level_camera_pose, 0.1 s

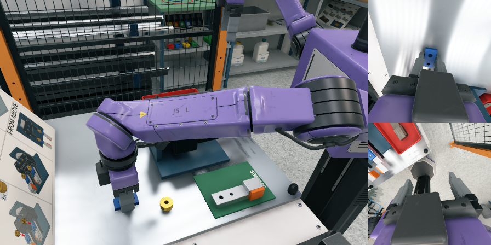R 154 268 839, 0 100 0, -4 0 100, 94. L -106 488 351, 0 100 -1, -36 1 93, 30. Base. Camera 502, 3 61 79, 100 -5 0
R538567460500600500496500600094 L473622338500600499464501593030 B500500500

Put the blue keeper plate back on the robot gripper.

L474622338500600499464500593020
